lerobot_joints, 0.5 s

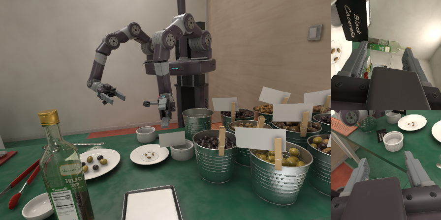R joints 17 52 49 55 -112 -78 25, 467 -101 168, 2 94 -34, 100 -3 -1, 68. L joints -9 61 45 79 43 -88 90, 535 266 147, 83 56 -10, 12 0 99, 68. Torso joints 768. Camera 1052 690 376, -75 -60 -29, -61 79 -7
{"right_j1.pos": 16.9, "right_j2.pos": 51.5, "right_j3.pos": 48.8, "right_j4.pos": 55.4, "right_j5.pos": -112.2, "right_j6.pos": -78.1, "right_j7.pos": 24.6, "right_grip.pos": 72, "left_j1.pos": -9.2, "left_j2.pos": 60.6, "left_j3.pos": 45.0, "left_j4.pos": 79.3, "left_j5.pos": 42.9, "left_j6.pos": -88.0, "left_j7.pos": 89.8, "left_grip.pos": 72, "t1.pos": 767.9}

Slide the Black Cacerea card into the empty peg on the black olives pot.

{"right_j1.pos": 16.9, "right_j2.pos": 51.4, "right_j3.pos": 48.8, "right_j4.pos": 55.4, "right_j5.pos": -112.2, "right_j6.pos": -78.1, "right_j7.pos": 24.5, "right_grip.pos": 72, "left_j1.pos": -6.8, "left_j2.pos": 71.9, "left_j3.pos": 42.8, "left_j4.pos": 68.9, "left_j5.pos": 39.2, "left_j6.pos": -85.8, "left_j7.pos": 92.2, "left_grip.pos": 72, "t1.pos": 767.9}
